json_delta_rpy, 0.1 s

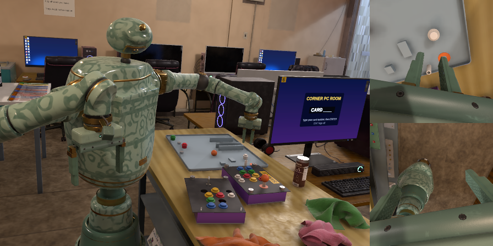R 274 -435 1111, 1 1 -100, -40 -92 -1, 110. L 448 537 954, 0 -1 -100, 99 14 0, 26. Base. Camera 742 -1028 1463, -37 89 -27, 91 40 7

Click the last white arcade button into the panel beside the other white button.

{"left": {"position": {"x": -0.2, "y": 3.3, "z": -10.1}, "rotation": {"roll": 0.1, "pitch": 0.0, "yaw": 0.3}}}
